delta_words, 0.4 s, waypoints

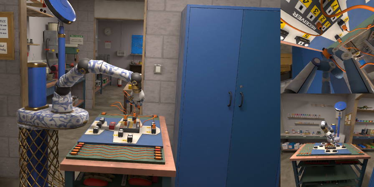R 4 363 1813, 9 77 63, -30 -58 76, 21, tips 0 28 100, 14 2 147, -14 2 147. Base. Camera 555, 1 15 99, 100 -4 0

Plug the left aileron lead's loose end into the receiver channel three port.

R left 18 down 51 near 40 tipaway 5 cw 8 tipleft 16 close 15t500500500i485498494m515497493 B500500500
